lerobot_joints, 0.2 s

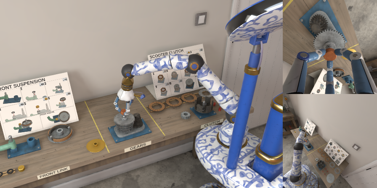R joints -28 39 22 69 -14 66 -55, 506 383 156, 9 10 -99, -24 97 8, 28, tips 0 -21 146, 19 12 146, -20 11 146. Torso joints 478. Base. Camera -620 1100 1162, 67 -49 -56, -60 -80 -2
{"j1.pos": -27.5, "j2.pos": 38.9, "j3.pos": 21.8, "j4.pos": 69.4, "j5.pos": -14.0, "j6.pos": 66.2, "j7.pos": -55.0, "grip.pos": 20, "thumb_x.pos": 0.0, "thumb_y.pos": -20.9, "thumb_z.pos": 145.9, "index_x.pos": 18.5, "index_y.pos": 11.7, "index_z.pos": 145.7, "middle_x.pos": -20.2, "middle_y.pos": 11.5, "middle_z.pos": 146.2, "t1.pos": 478.0, "forward.pos": 0.0, "left.pos": 0.0, "turn_left.pos": 0.0}

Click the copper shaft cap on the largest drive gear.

{"j1.pos": -27.3, "j2.pos": 39.3, "j3.pos": 21.6, "j4.pos": 71.1, "j5.pos": -14.3, "j6.pos": 64.1, "j7.pos": -54.8, "grip.pos": 9, "thumb_x.pos": 0.0, "thumb_y.pos": 8.4, "thumb_z.pos": 128.4, "index_x.pos": -18.1, "index_y.pos": -8.4, "index_z.pos": 116.0, "middle_x.pos": 16.1, "middle_y.pos": -9.6, "middle_z.pos": 120.0, "t1.pos": 478.0, "forward.pos": 0.0, "left.pos": 0.1, "turn_left.pos": 0.0}
